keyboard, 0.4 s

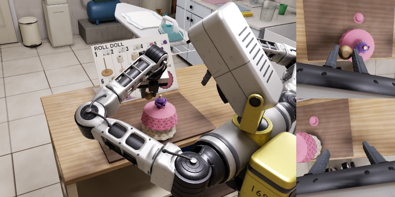R 279 569 1018, -22 91 36, 85 -1 52, 82. L 16 575 908, -8 92 38, 98 0 21, 33. Camera 800, 1 55 84, 100 -2 0

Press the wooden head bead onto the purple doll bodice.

L> d40 r18 w26 e5 x10
